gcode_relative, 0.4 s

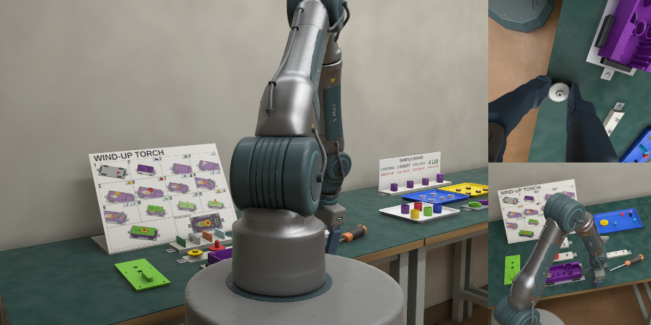R 295 -395 822, 22 -3 -98, 97 -13 22, 32. Base. Camera -517 533 1245, 75 -64 -15, -65 -76 -2

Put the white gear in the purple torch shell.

G91 G1 X13.6 Y1.3 Z22.4 A0.0 B0.0 C0.0 S26.6
